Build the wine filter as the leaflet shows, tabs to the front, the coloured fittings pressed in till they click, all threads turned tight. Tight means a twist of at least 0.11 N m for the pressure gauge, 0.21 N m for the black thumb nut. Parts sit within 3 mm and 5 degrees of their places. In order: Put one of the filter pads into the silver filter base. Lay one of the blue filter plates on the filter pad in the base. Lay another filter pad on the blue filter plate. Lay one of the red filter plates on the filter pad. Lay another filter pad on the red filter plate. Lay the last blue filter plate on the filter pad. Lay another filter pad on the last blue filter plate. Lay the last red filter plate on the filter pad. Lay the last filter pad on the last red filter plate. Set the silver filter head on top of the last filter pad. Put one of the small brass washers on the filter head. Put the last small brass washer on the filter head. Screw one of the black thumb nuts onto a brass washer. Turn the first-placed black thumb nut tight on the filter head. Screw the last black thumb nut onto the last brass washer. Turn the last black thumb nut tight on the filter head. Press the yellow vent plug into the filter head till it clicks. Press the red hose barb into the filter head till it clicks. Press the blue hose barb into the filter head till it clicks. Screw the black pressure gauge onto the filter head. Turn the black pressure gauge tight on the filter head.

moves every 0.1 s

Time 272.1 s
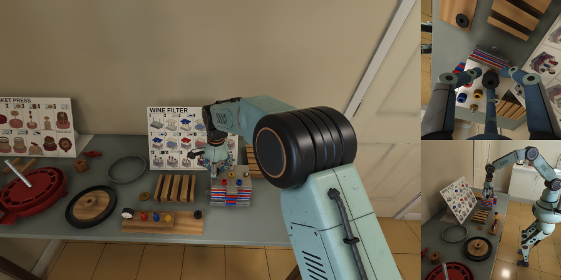C539 R508641379500600500505500600038t500473647i523514647m477514647e534542304 E501540

R500500500499444500500
R500500500500445500500
R499500500500444500500
R500500500500444500500
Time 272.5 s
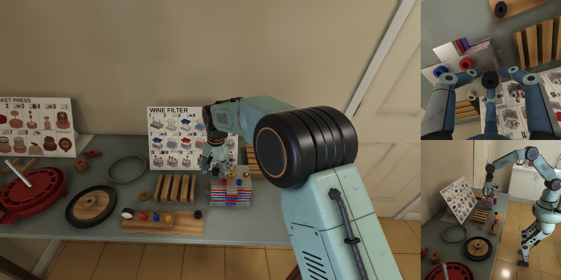C539 R508641379500600500429500571038t500473647i523514647m477514647e534542304 E501540

R500500500499444500500
R500500500499445500500
R500500500500445500500
R500500500500445500500
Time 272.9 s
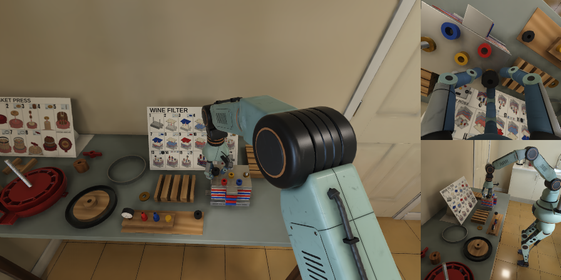C539 R508641379500600500400500495038t500473647i523514647m477514647e534542304 E501540

R500500500500445500500
R500500500500444501500
R500500500499445500500
R500500500500444500500
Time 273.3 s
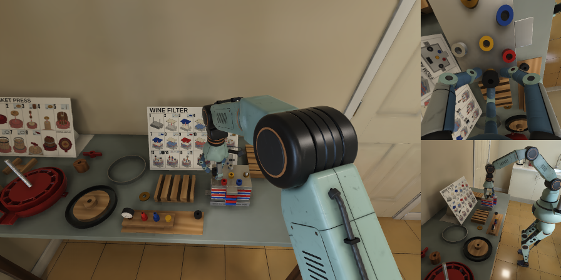C539 R508641379500600500437500422038t500473647i523514647m477514647e534543304 E501540

R500501500500445500500t500506500i496497500m505497500
R501500500500445500500
R500500500500458500500t500506500i496497500
R500500500500479500500t500501500i495497500m505497500
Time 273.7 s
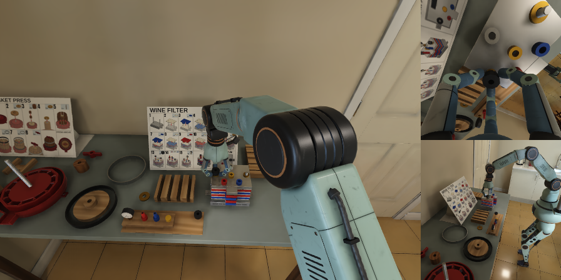C539 R508641379500600500508500400029t500478647i520512647m481511647e534542304 E501540

Ri495497500m505497500
Rt500504499i497498499m503499499
Rt500508497i494496496m506497496
R500500500500512500500t500511496i489494494m510495494
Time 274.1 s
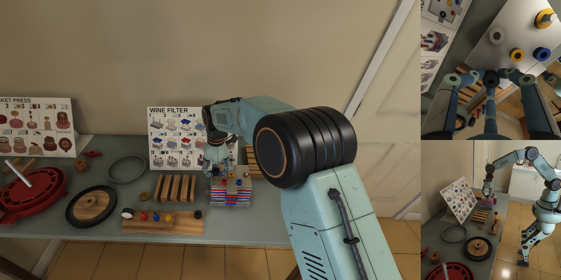C539 R508641379500600500513500401027t500478647i519511647m482510647e534542304 E501540

R500500500500534500500t500511495i489493494m511494494
R500500500500550500500t500510496
R500500500500556500500
R500499499500555500500
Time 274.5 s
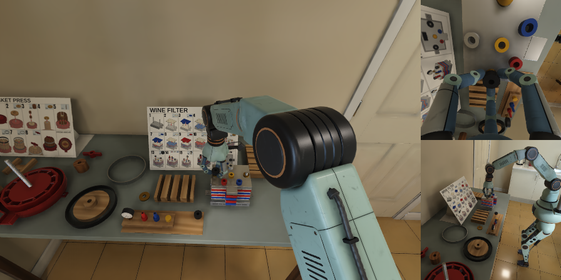C539 R508641379500600500450500413025t500479647i519511647m483510646e534543304 E501540

R500499499500556500500
R500500499500555500500
R499500499500555500500
R499499499500555500500
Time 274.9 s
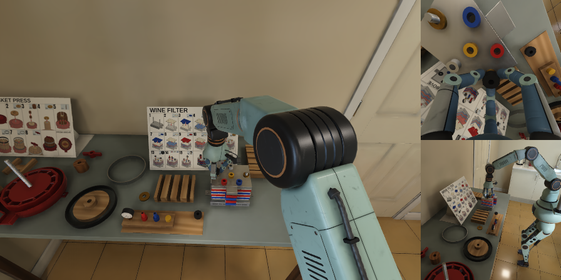C539 R508641379500600500402500479025t500479647i518510646m483509646e534543304 E501540

R499499499500555500500
R499500499500556500500
R499499499500556500500
R499499499500555500500
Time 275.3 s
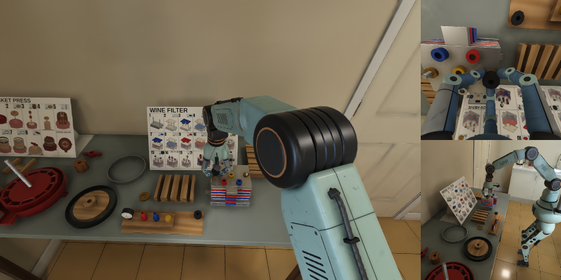C539 R508641379500600500418500558025t500479647i518511646m482509646e534543304 E501540

R498500500500556500500
R498499500500556500500
R498499500500555500500
R498500500501555500500
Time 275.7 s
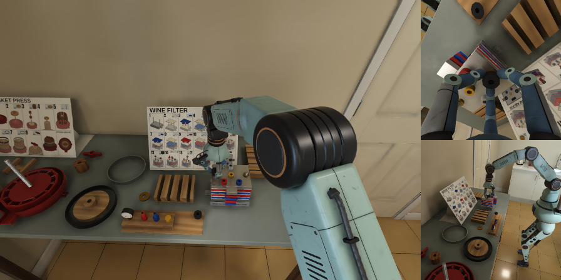C539 R508641379500600499489500599025t500479647i518511646m482509646e534543304 E501540

R498499500501554499500m511496495
R498499500500556500500
R499500501500556500500
R499499501501555500500
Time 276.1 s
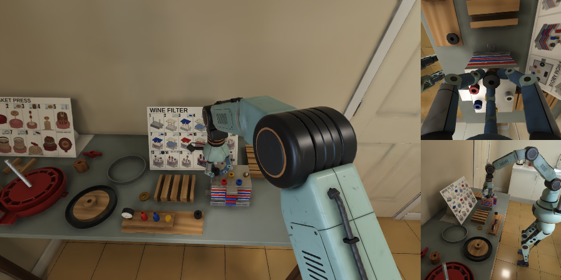C539 R508641379500600499566500576025t500480647i518511646m482510646e534543304 E501540

R499499501501556500500
R499499501500555500500
R499499501500556500500
R500500501501555499500
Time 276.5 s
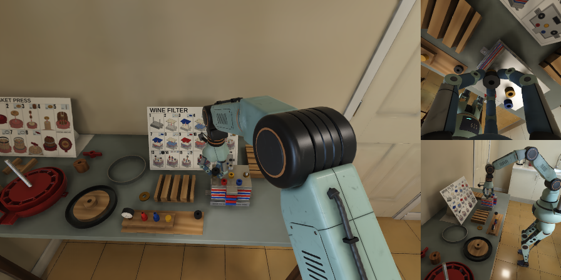C539 R508641379500600499600500502025t500480647i518511646m482511646e534543304 E501540

R500499500501555499500
R500499500500555500500t500505498i495496498m506497498
R500500500500556500500t500501500i499500500m499500500
R500500500500543500500t500498500i501501500m498501500
